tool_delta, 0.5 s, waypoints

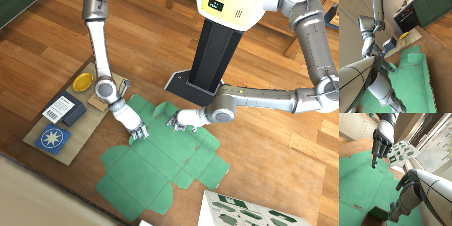R -55 870 359, 11 99 -12, 71 -17 -69, 23, tips 15 23 122, 17 79 124, 6 47 80, -11 43 72. L 125 866 390, -7 100 -5, 99 7 -13, 68, tips 9 6 134, 16 -109 135, 6 -47 80, -11 -44 71. Base. Camera 989, 8 88 46, 100 -9 0

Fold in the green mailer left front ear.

R532517497505494500506t499495501i500504501m500500500r500501499 L521579504509493459495t500497500i500505500m501500498r500500499 B500500500
